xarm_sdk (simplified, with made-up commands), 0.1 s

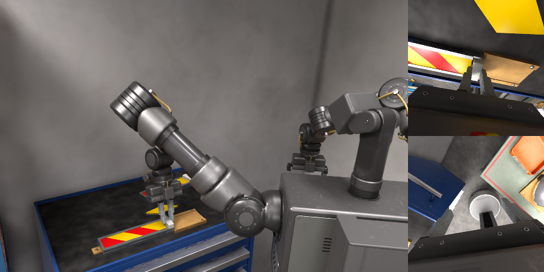R 488 31 1055, 0 0 -100, 0 -100 0, 110. L 289 504 996, -22 -17 -96, 63 -78 -1, 18. Base. Camera -677 300 1657, 93 9 -35, 11 -99 3
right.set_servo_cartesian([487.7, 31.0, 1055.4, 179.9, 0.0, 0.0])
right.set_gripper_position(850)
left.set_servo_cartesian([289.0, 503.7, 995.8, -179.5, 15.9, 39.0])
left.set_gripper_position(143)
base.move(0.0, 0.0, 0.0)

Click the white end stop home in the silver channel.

right.set_servo_cartesian([488.4, 31.4, 1055.1, 179.9, 0.0, 0.0])
left.set_servo_cartesian([290.2, 503.4, 993.9, -180.1, 15.5, 38.8])
left.set_gripper_position(220)
